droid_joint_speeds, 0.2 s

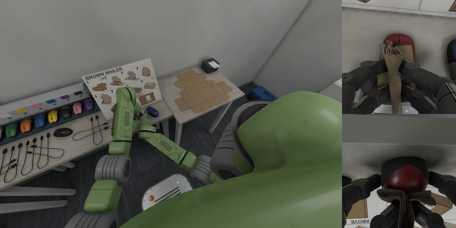R joints -28 -34 63 65 -14 -51 -42, 572 -26 811, 82 8 -57, -9 100 1, 49, tips 18 -26 144, 18 39 149, -18 95 135, -18 -71 147. L joints -26 10 52 46 134 119 -102, 575 -23 835, 21 0 -98, 6 -100 1, 1, tips 19 1 147, 18 -16 146, -18 -12 146, -18 6 147. Torso joints 654. Base. Camera 93 -33 1488, 50 -26 -83, -46 -89 0

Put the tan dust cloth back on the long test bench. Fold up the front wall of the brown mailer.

[-0.01, -0.01, 0.00, 0.01, -0.01, -0.01, 0.01, 0.73, 0.000, 0.000, 0.000, 0.000, 0.000, 0.000, 0.000, 0.000, 0.000, 0.000, 0.000, 0.000, 0.02, 0.03, 0.00, -0.02, 0.01, 0.01, -0.02, 1.00, 0.000, 0.000, 0.000, 0.000, 0.000, 0.000, 0.000, 0.000, 0.000, 0.000, 0.000, 0.000, 0.000, 0.000, 0.000, 0.00]
